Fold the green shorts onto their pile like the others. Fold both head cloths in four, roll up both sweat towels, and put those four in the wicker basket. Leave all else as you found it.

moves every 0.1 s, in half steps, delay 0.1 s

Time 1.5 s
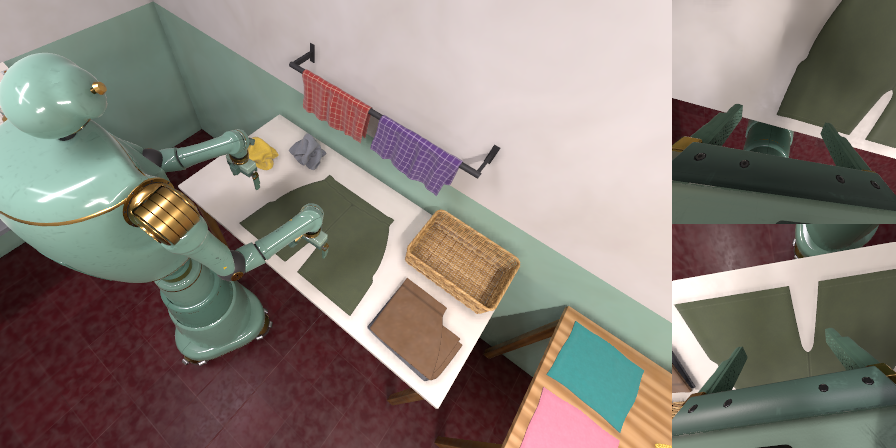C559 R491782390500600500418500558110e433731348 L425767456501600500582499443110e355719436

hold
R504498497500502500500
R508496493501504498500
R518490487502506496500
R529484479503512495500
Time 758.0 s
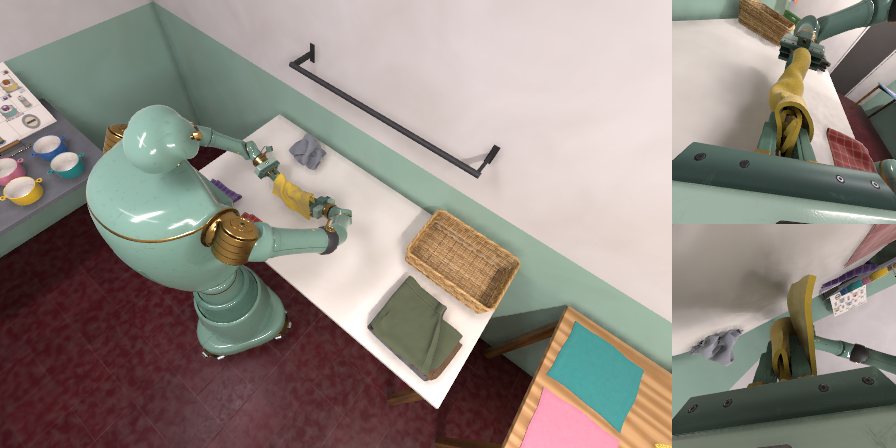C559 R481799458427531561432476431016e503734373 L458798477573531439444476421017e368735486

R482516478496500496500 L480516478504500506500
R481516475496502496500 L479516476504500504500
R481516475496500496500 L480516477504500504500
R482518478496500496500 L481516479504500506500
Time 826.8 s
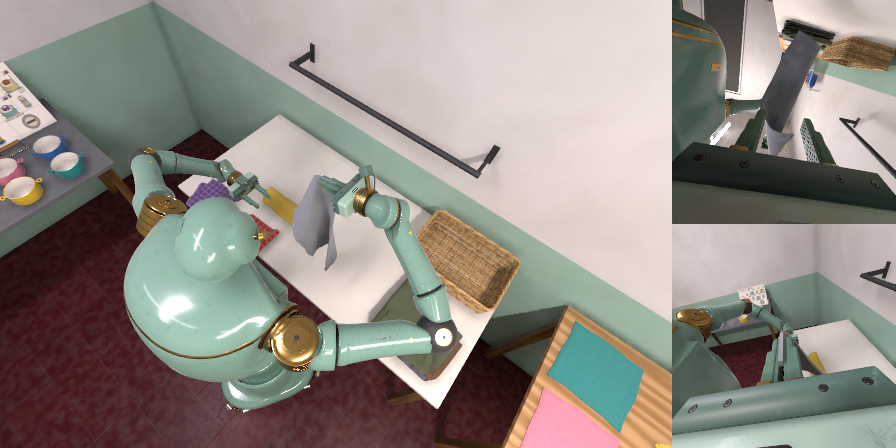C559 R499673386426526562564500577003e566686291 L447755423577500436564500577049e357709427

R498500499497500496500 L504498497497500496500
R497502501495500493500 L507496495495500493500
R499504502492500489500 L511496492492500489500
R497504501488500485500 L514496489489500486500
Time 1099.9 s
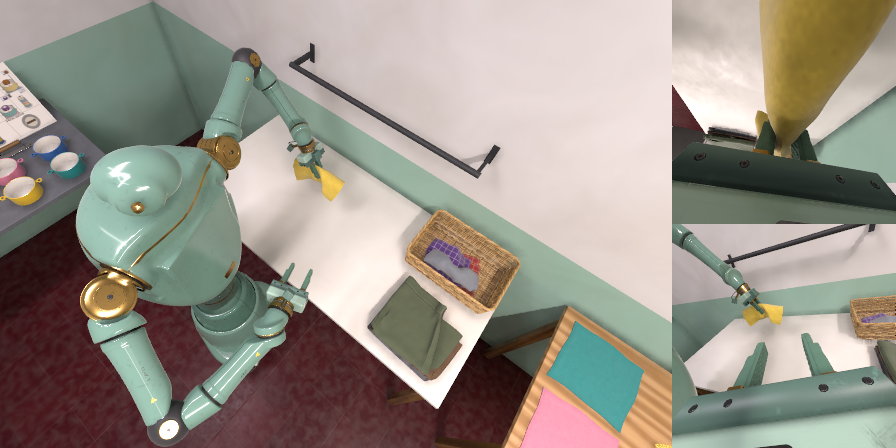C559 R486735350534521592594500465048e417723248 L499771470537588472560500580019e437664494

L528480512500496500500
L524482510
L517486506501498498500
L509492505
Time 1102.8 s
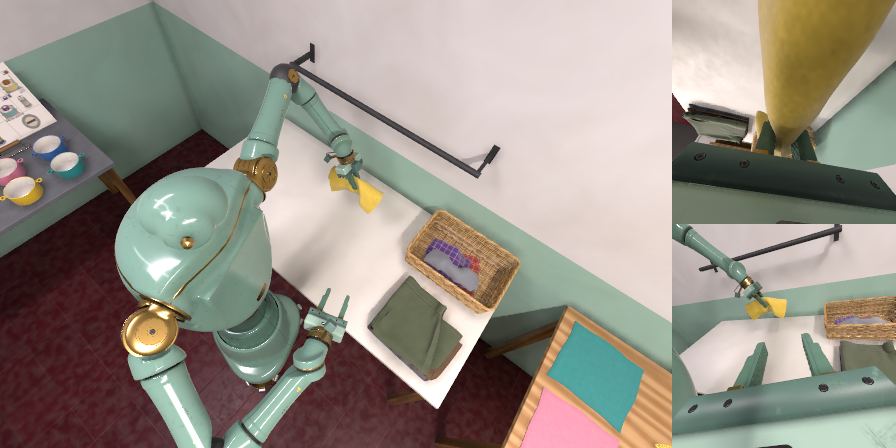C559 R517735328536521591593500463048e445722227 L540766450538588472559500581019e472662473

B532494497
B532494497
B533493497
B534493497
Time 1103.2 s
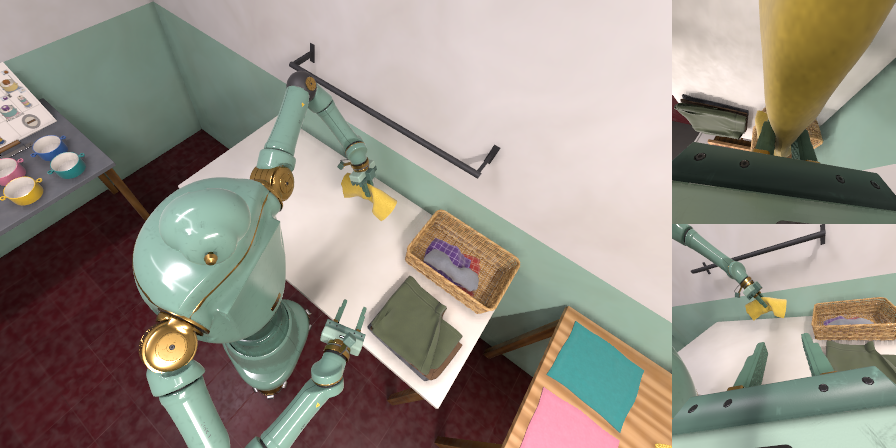C559 R529735319537521591593500462048e457722219 L553766441538588472560500580019e485662464

B534493497
B534493497
B534493497
B534493496
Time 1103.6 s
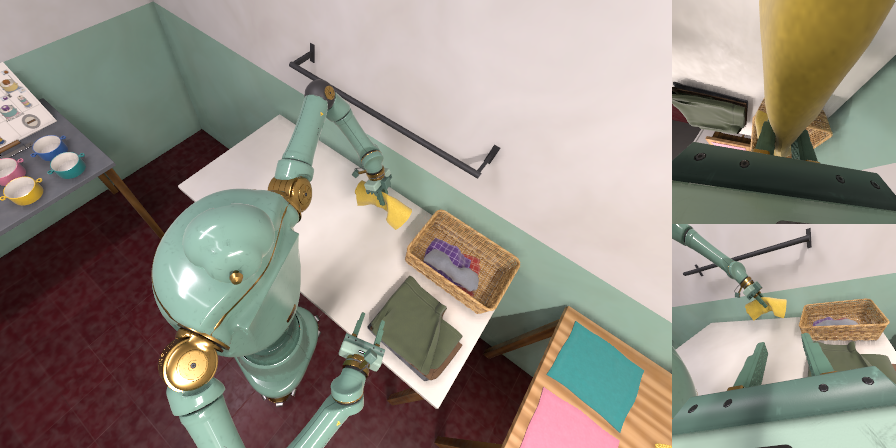C559 R540735311537521590592500462048e466722213 L565766433538588472560500580019e496662458

B535493496
B535493497
B534493497
B534493497
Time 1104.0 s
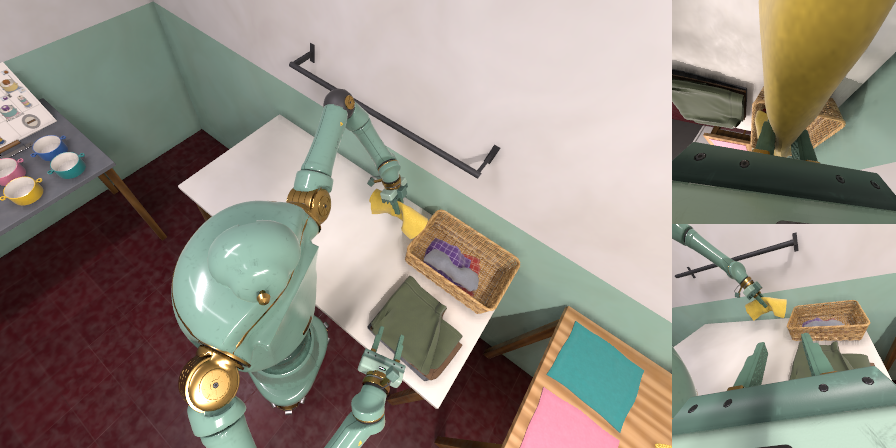C559 R553735301538521590592500461048e477722204 L580766423537588471561500579019e510662448

B534493497
B533493497
B532494497
L500498500500502500500 B531494497
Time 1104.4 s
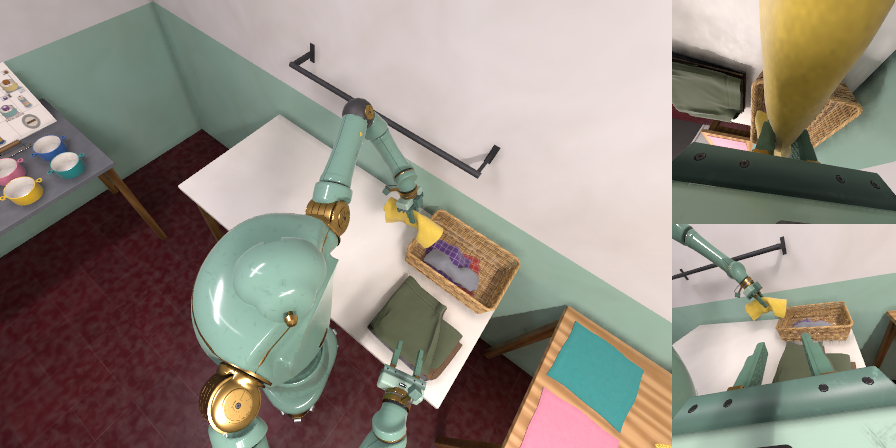C559 R567735290539520590592500460048e491723193 L594766412537588471562500579019e527662437

B530494497
B530494498
B529494498
B527494497
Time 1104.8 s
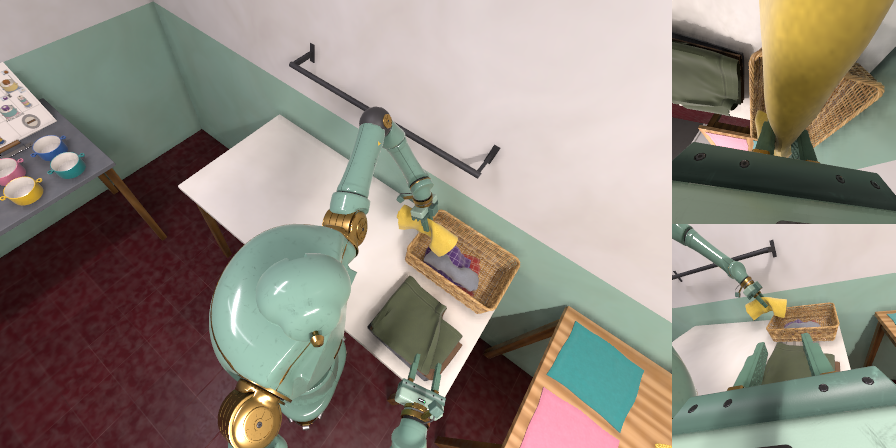C559 R578735282540521589591500459048e502722185 L606766403537588471563500578019e539662429

B526494497
B525495498
L498500499 B523496498
B522496498
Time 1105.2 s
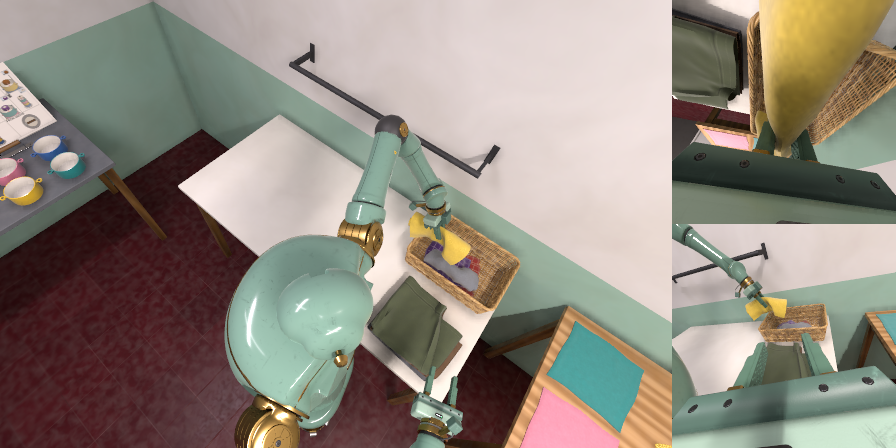C559 R586735275541520589591500458048e508722180 L615766396537588470563500577019e547662423

B521496498
B519496498
B517496499
B515497499
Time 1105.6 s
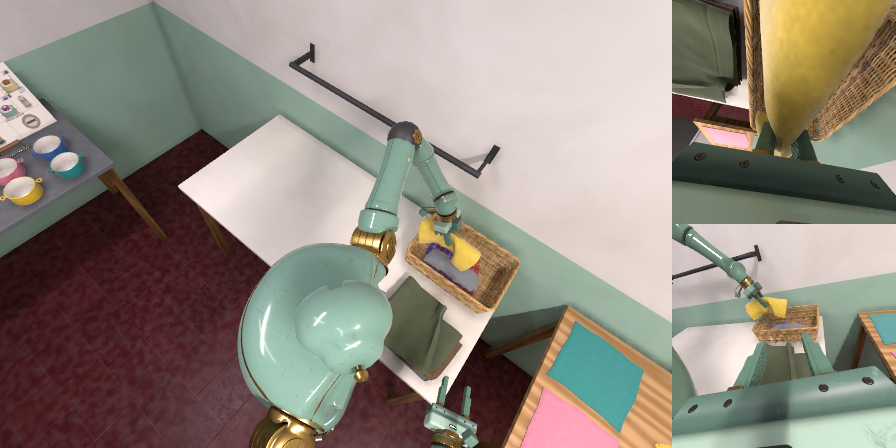C559 R593735270541521589591500458048e515723174 L623766390536588470564500577019e556662418

B513497499
B512497499
B510498499
B508499499
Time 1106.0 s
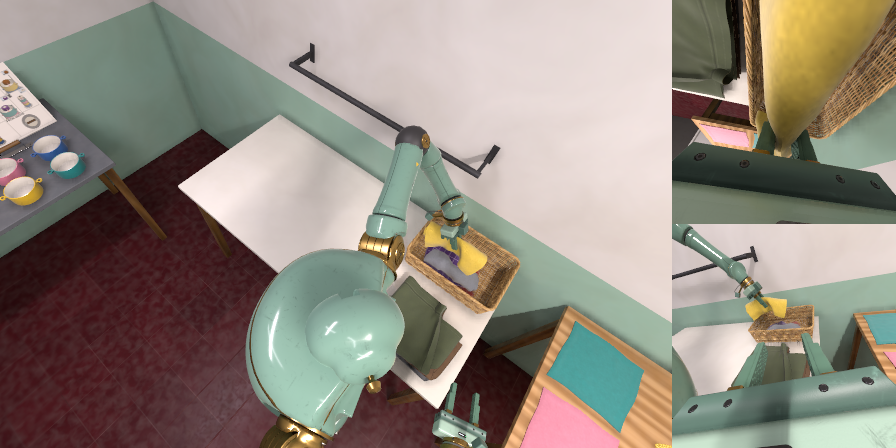C559 R598735265542520589591500458048e520723170 L629766386536588470564500577019e562662413

B506499499
B504499500
hold
hold
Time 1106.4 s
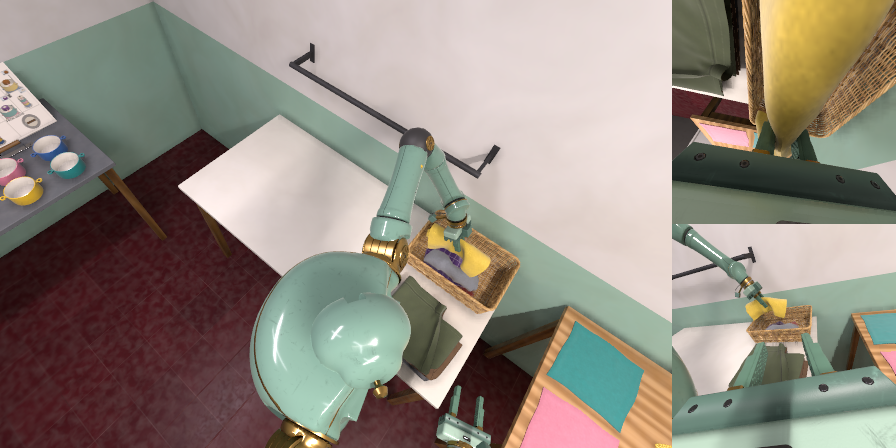C559 R599735264542520589591500458048e522723169 L630766385536588470564500577019e564662412

hold
hold
hold
hold
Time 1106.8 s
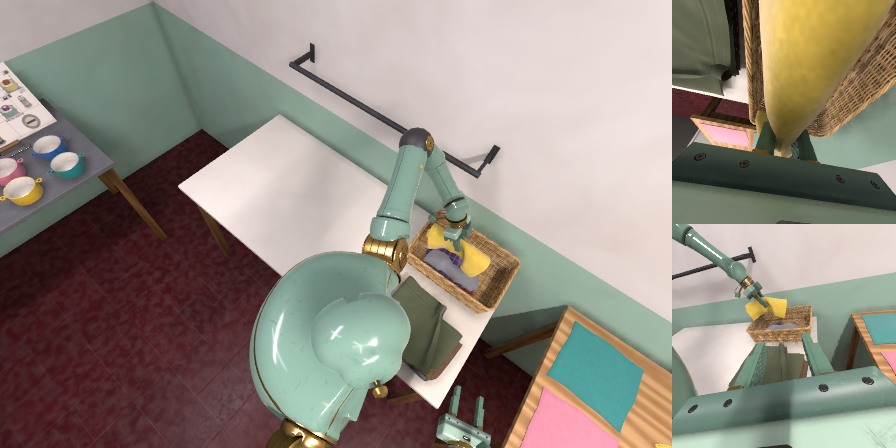C559 R599735264542521589591500457048e522723169 L630766385536588470564500577019e564662412

hold
hold
hold
hold
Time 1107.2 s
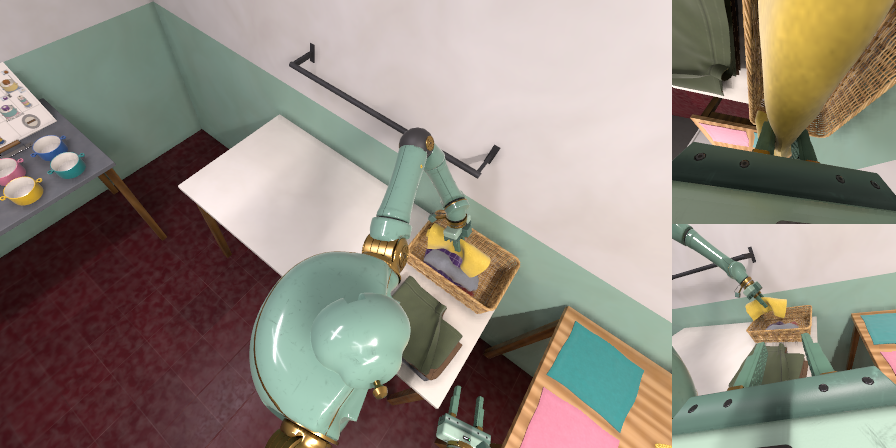C559 R599735264542521589591500457048e522723169 L630766385536588470564500577019e564662412

hold
hold
hold
hold
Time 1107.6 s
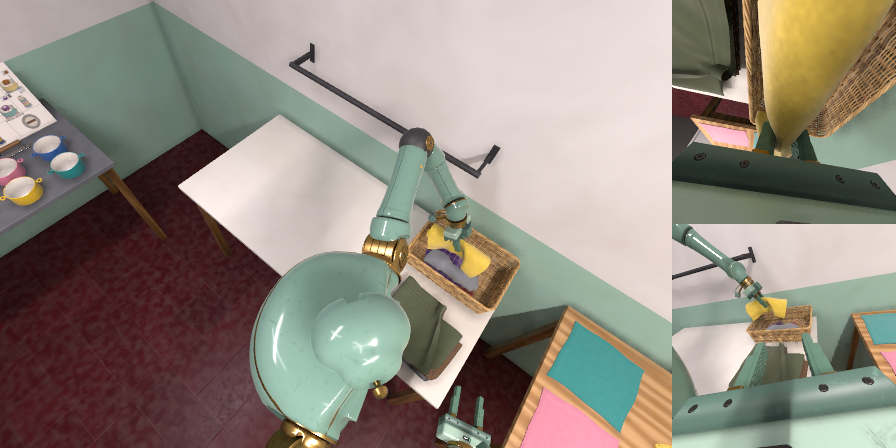C559 R599735264542521589591500457048e522723169 L630766385536588470564500577019e564662412

Le490510506
Le483518512
Le483518512
L500500500
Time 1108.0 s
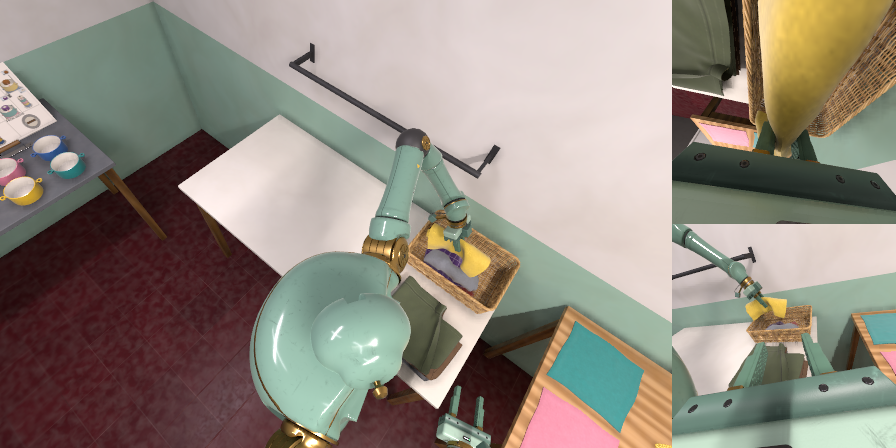C559 R599735264542521589591500457048e522722169 L630766385536588470564500577019e561665414

L502502501e498512504
L504504500503502499500e501510503
L507508499504502497500e510504498
L513512502505500494500e518502496
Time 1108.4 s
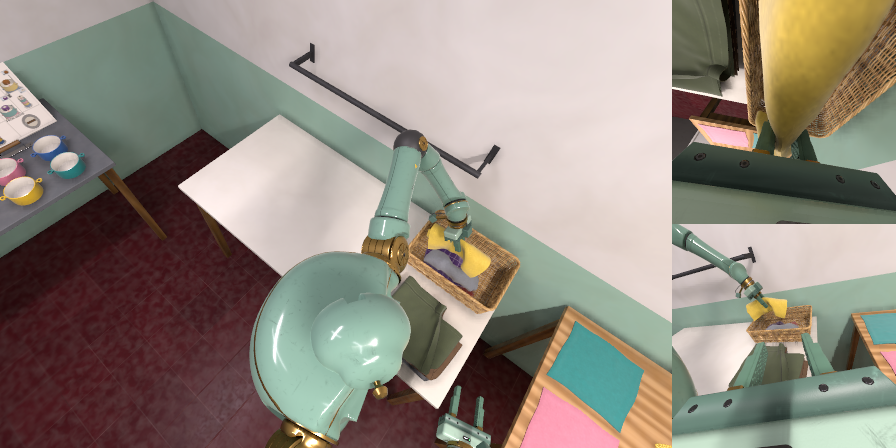C559 R599735264542521589591500457048e522723169 L631767385537588471564498576019e562667414

L518514505508500493500
L521516504508502493500
L521518506508502493500
L522516509510500494500e527506491
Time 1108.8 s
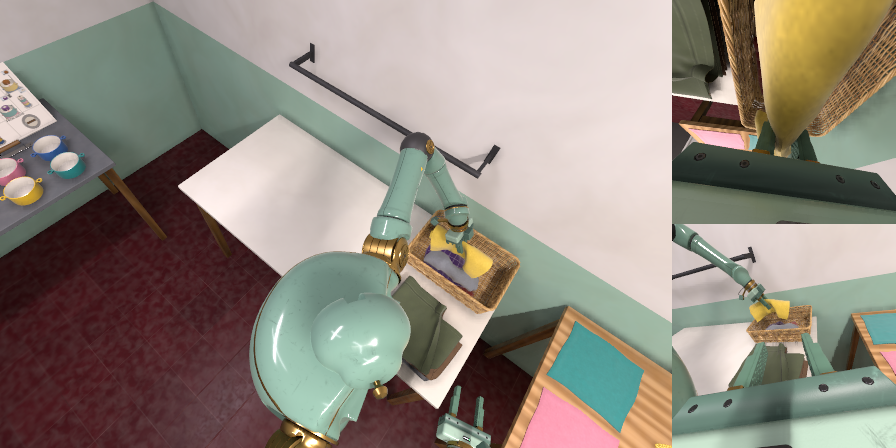C559 R599735264542521589590500457048e522722169 L636771386541588476564491576019e567668413

L522516509511500492500e527506491
L521516508509502491500
L520514510508502493500
L521514513508500493500e508520502
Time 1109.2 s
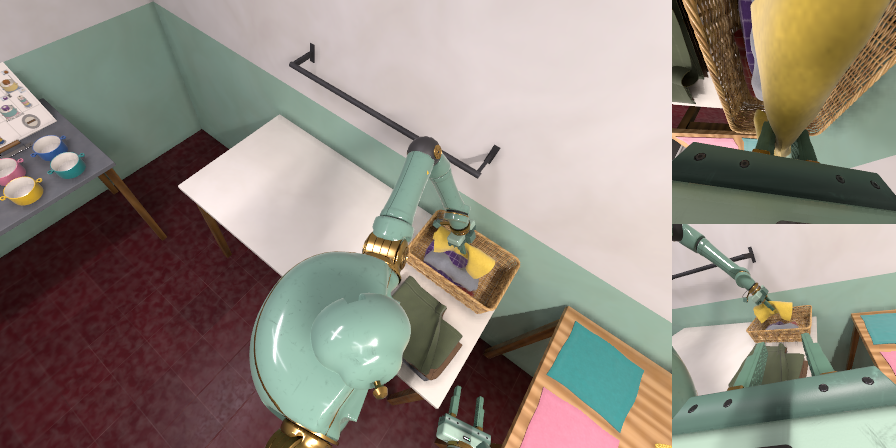C559 R599735264542521589590500457048e522722169 L640775388545587481564484575019e571670412

L522514514509500491500e502526505
L520514514509500491500e499528506
L521512515508500493500e496528507
L523510516510500494500e500526504
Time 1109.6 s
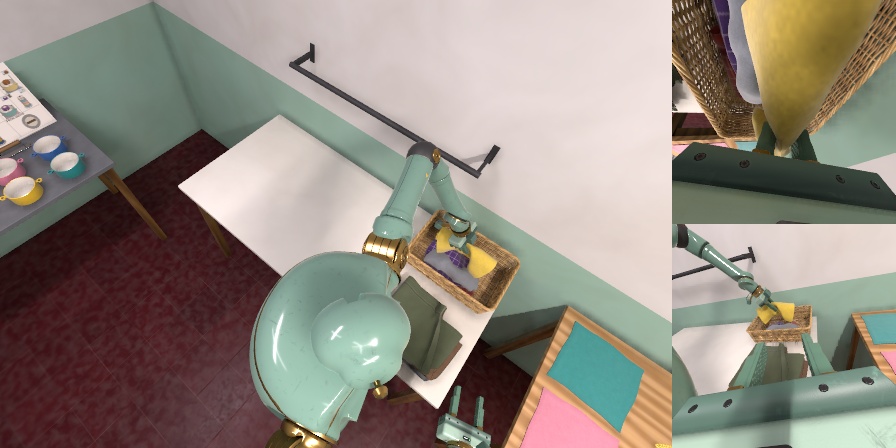C559 R599735264542521589591500457048e522722169 L645779391550585486562475574019e572676413

L523510516510500494500
L523510516507500495500
L522508518507500495500
L521508520508500493500
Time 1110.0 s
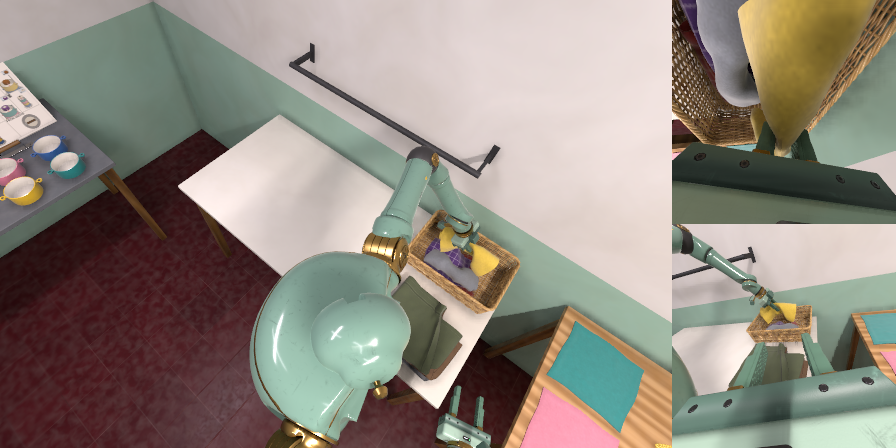C559 R599735264542521589590500457048e522723169 L649781394553584491561469573019e573680413

L521508520508502493500
L521510520508502493500
L520512517507500495500
L520510517507500495500
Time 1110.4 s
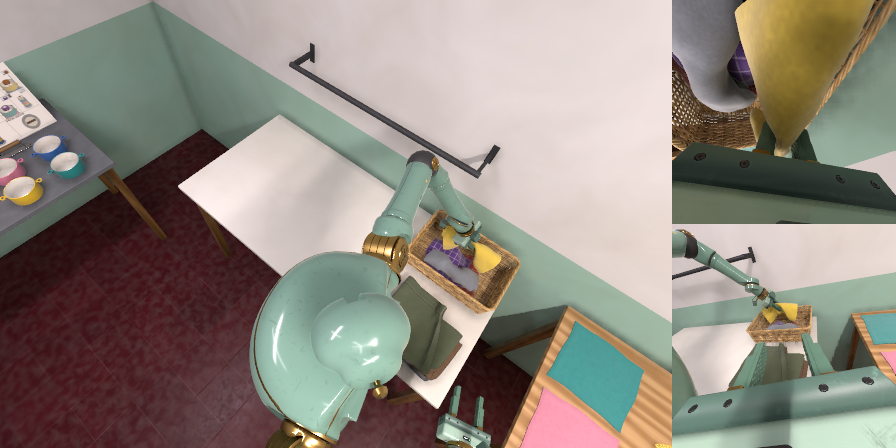C559 R599735264542521589591500457048e522722169 L655784398557582495560462571018e575686412

L515514519504500497500
L513516518
L514518516499500502500
L514518516498500504500
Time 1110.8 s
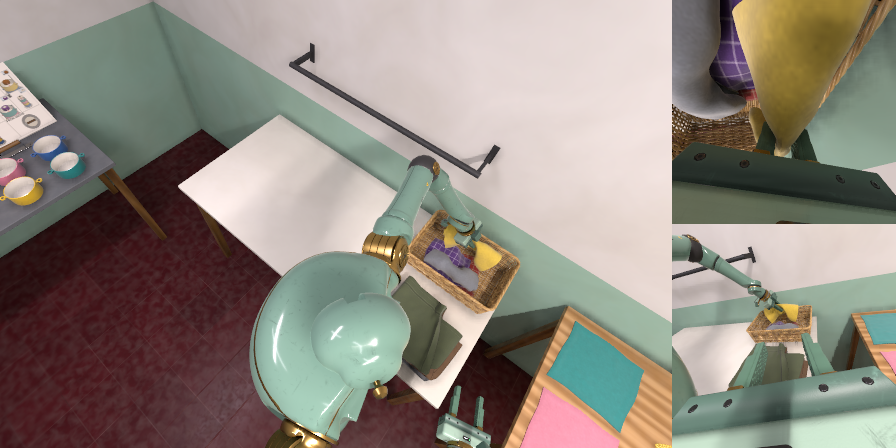C559 R599735264542521589591500457048e522722169 L657788401558582496560462570018e576689412

L512520513498500504500
L508520511500498504500
L503524508499498506500
L502520505496500507500
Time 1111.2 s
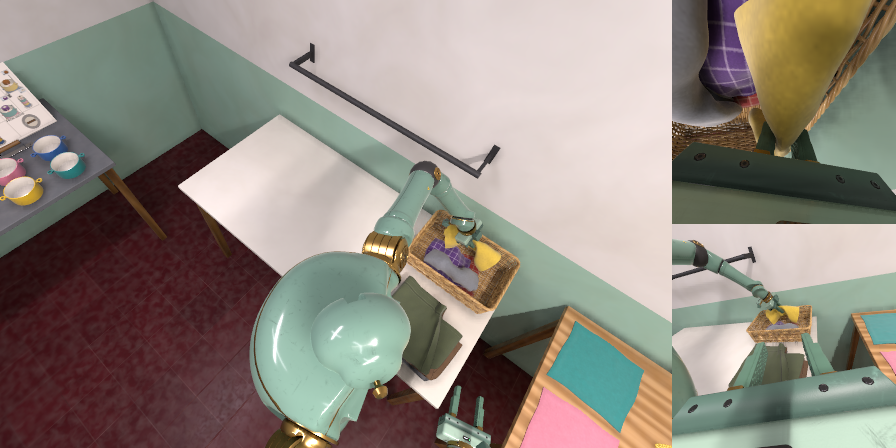C559 R599735264542521589591500457048e522722168 L659793404554584495560466572018e579695410

L501518503495500506500
L500512500496500504500
L498508499
L497504501499500502500
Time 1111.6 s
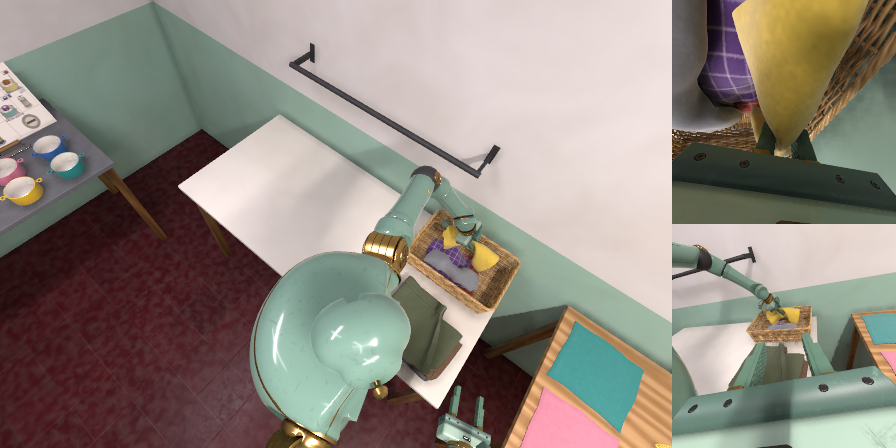C559 R599735264542521589591500457048e522722169 L660797404551586492562470573018e580698409

hold
hold
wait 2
L499498497
L499496497
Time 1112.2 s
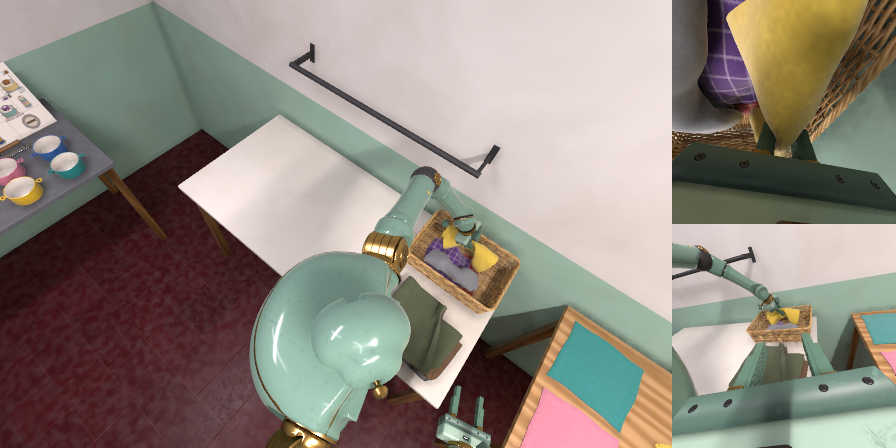C559 R599735264542521589591500457048e522723169 L659797404551586492562471573018e580698409

hold
hold
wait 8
L499500497
L497502496
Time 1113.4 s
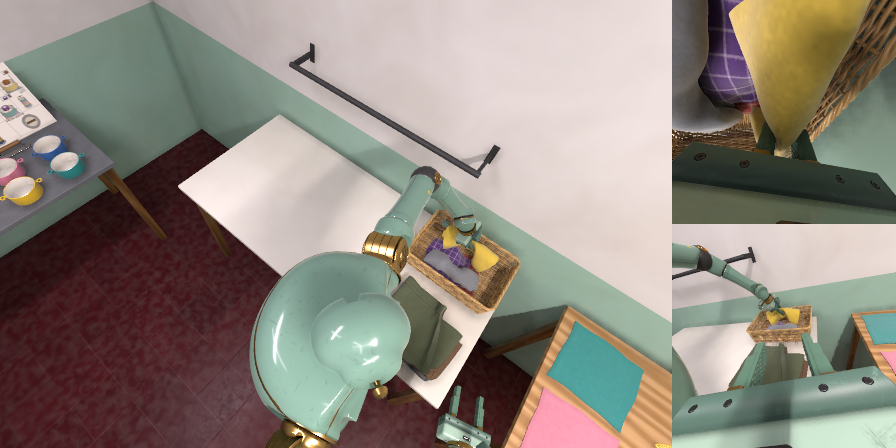C559 R599735264542521589591500457048e522723169 L659797404551586492562471573018e580698409

L494504495499500502500
L491508491
L491512491497500501500
L489512490496500503500
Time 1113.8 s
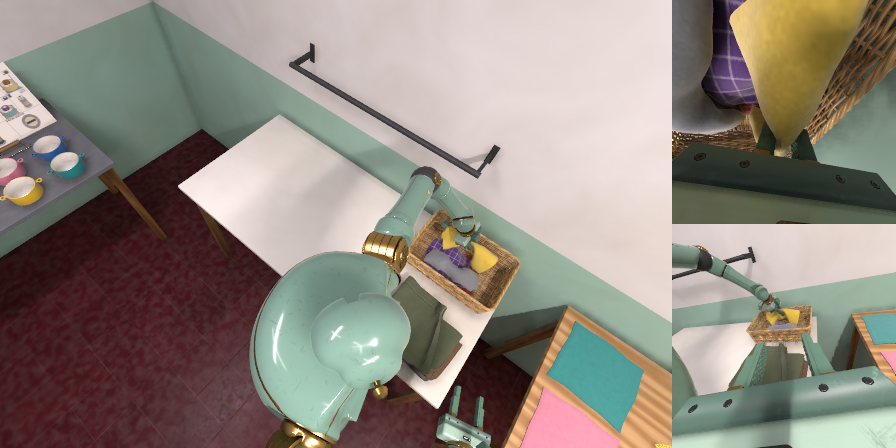C559 R599735264542521589591500457048e522723169 L658798403550586492562471573018e580699409

L489514490
L489516490496500503500
L491516491496500503500
L492514494496500503500
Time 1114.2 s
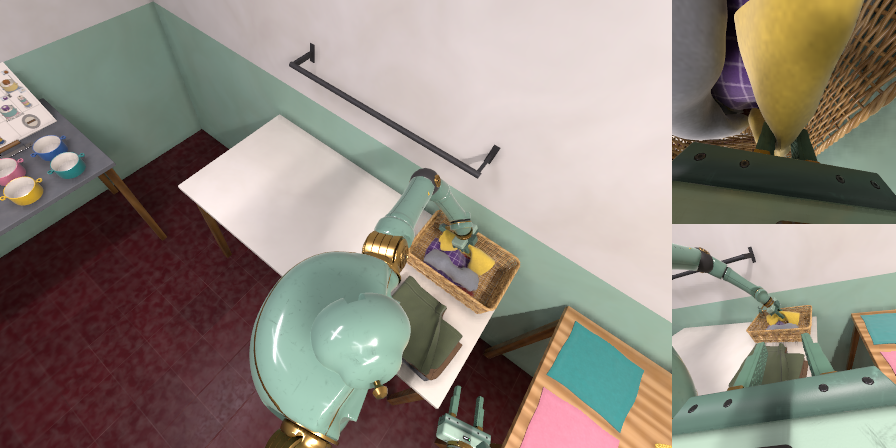C559 R599735264542521589591500457048e522723169 L656801401549587490562474574018e580700409

L492516494496500503500
L492516494496502503500
L492516494496502503500
L492516494496500503500
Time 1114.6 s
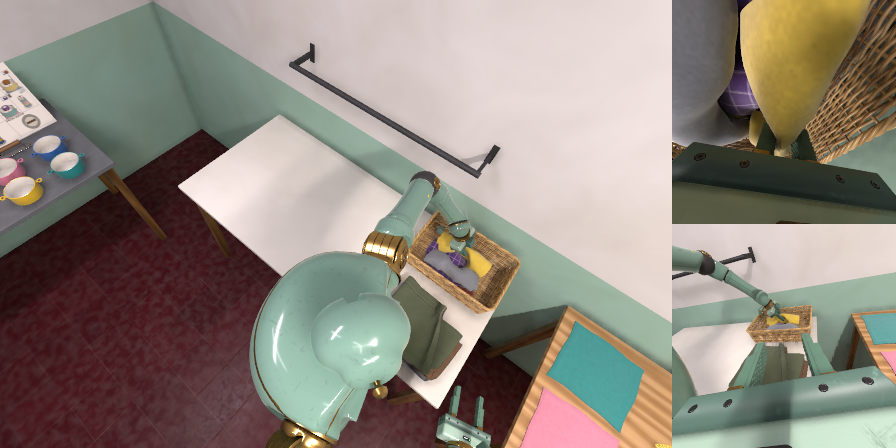C559 R599735264542521589591500457048e522722169 L655806400547587487563477574018e580703408

L495514493496500500500
L496512496
L496508498497500501500
L499504497
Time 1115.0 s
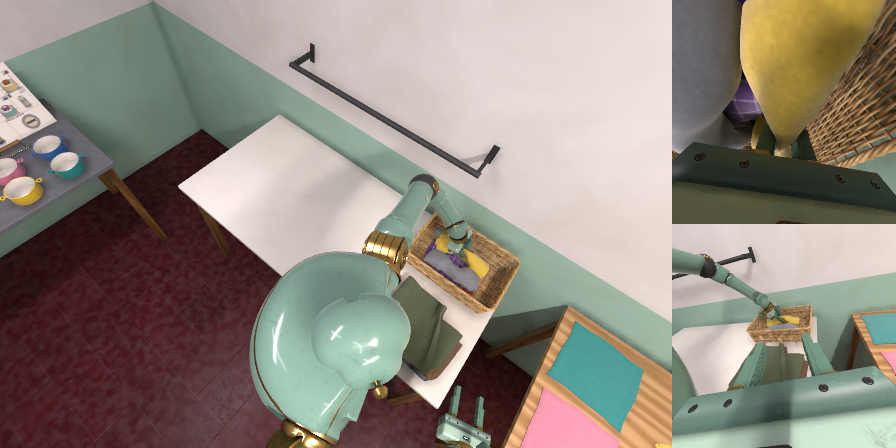C559 R599735264542521589591500457048e522723169 L654809399547587486563478575018e580706407

L499502497
L499500497499500502500
hold
hold
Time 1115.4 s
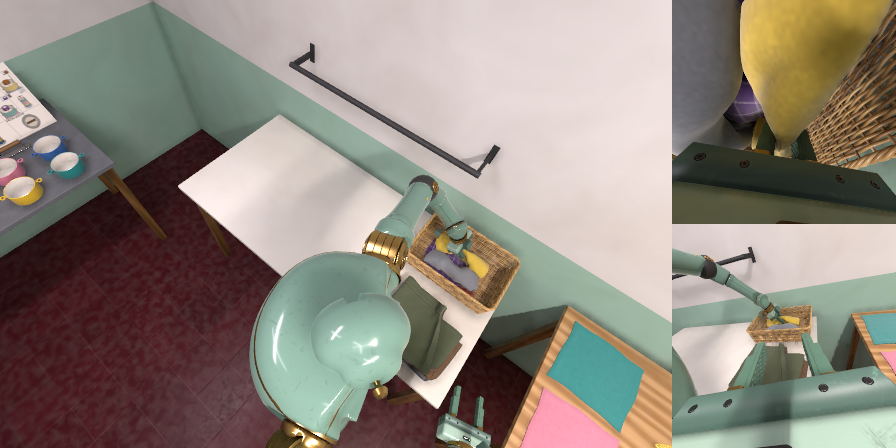C559 R599735264542521589591500457048e522723169 L654809399547587485563479575018e580706407

L498500499500500500510
L498500499500500500508
hold
hold
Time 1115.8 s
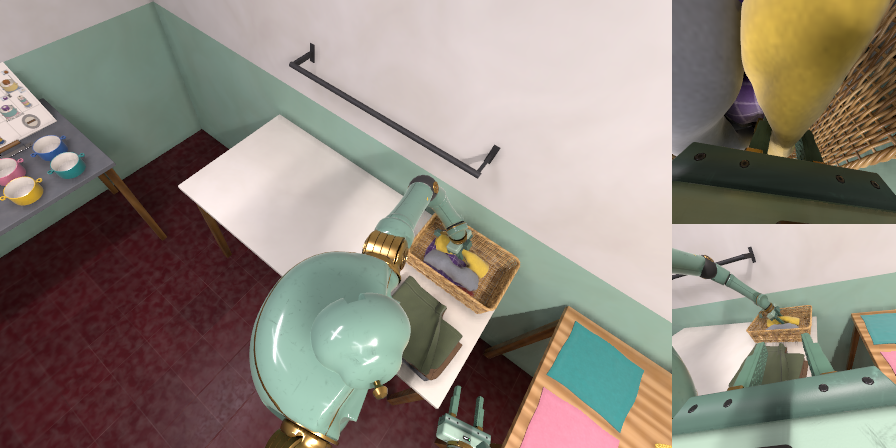C559 R599735264542521589591500457048e522723169 L654810399547587485563479575027e580706407

L500498500500500500511
hold
L500496500500500500511
hold
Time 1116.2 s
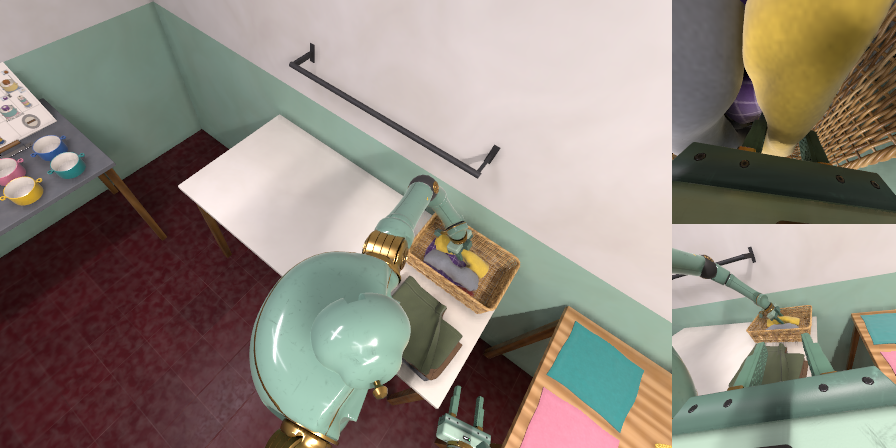C559 R599735264542521589591500457048e522723169 L654809399547587485563479575050e580706407

L498496499500500500512
hold
L500496500
L498494499
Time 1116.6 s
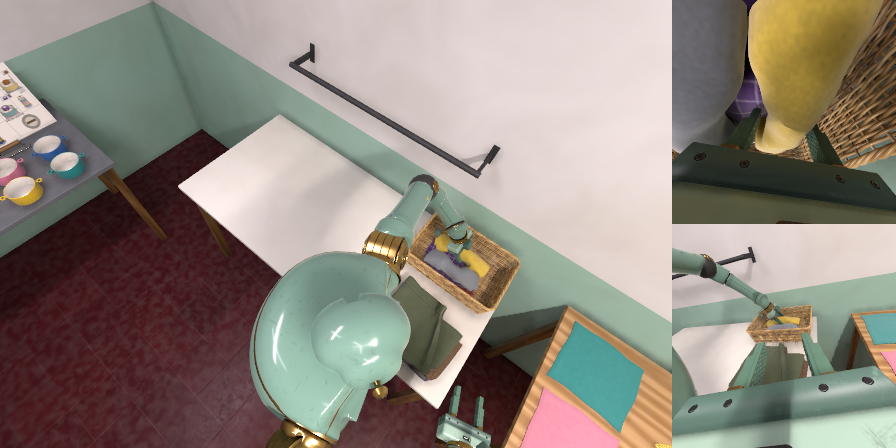C559 R599735264542521589591500457048e522723169 L654809399547587485563479575062e580706407

L497492501500500500505
L495488502
L492484503500500500506
L488480501
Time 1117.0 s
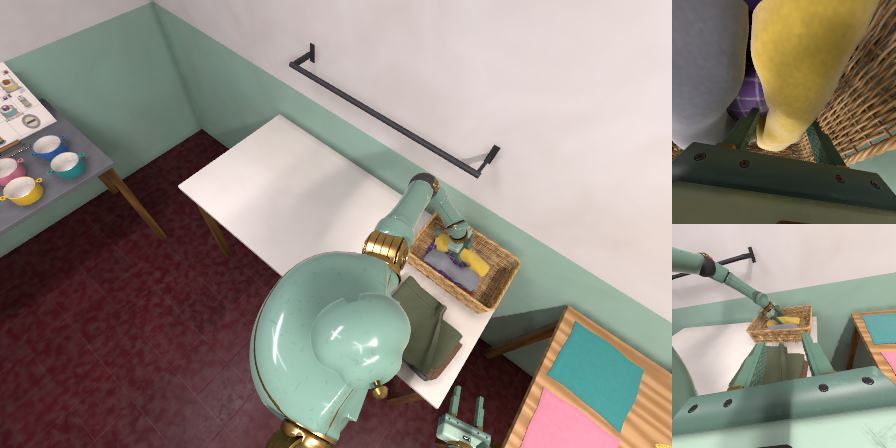C559 R599735264542521589591500457048e522723169 L653807399547587485563479575067e580704408

L486474502
L486472502
L486472502498500499500
L485472499
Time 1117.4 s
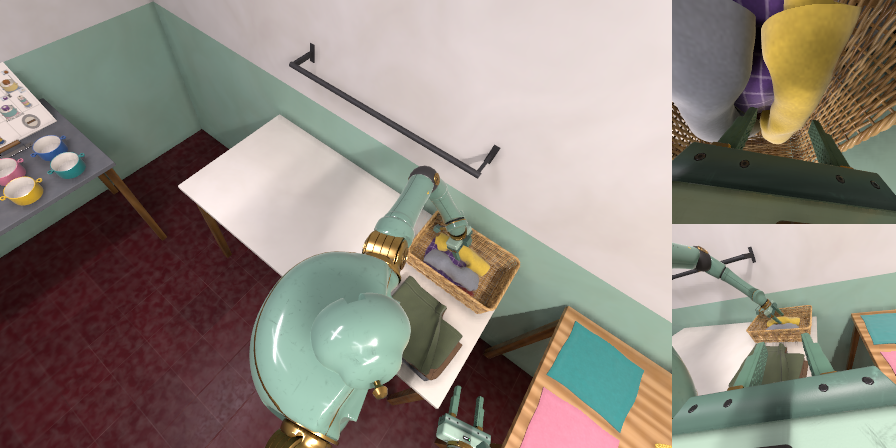C559 R599735264542520589591500457048e522723169 L650802399547587486563479575073e579697410

L483472498498502499503
L483472498
L483474498
L480476499498500499500
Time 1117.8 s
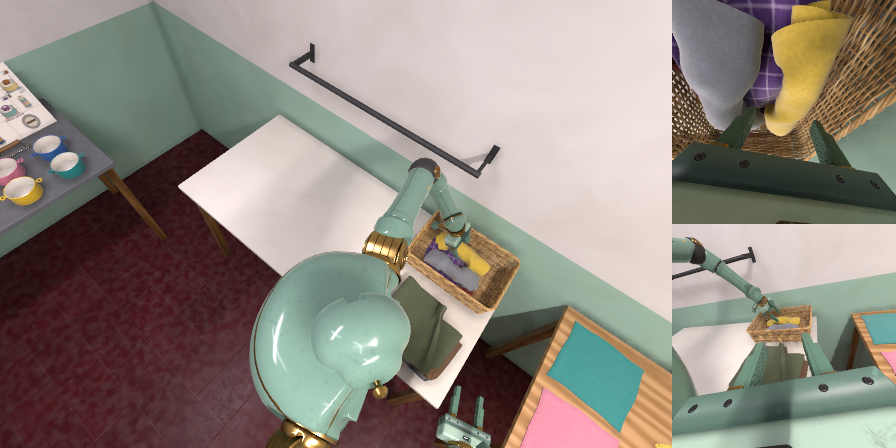C559 R599735264542520589591500457048e522723169 L646795400548587484563479575076e577688411

L480476499496500500500
L479476498495500502500
L477478497495500502500
L477478497493500501500
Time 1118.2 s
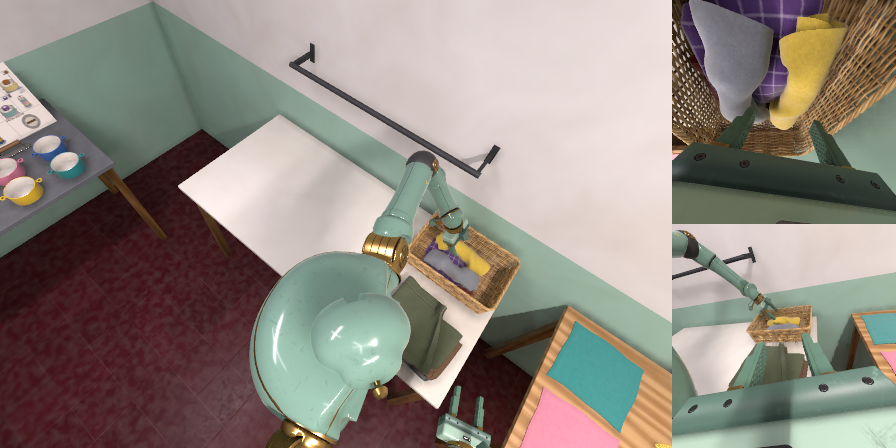C559 R599735264542520589591500458048e522723169 L642790399547586482563481575076e572683413

L477478497493502501500
L475480496493502501500
L475480496493500501503
L475480496493500501500
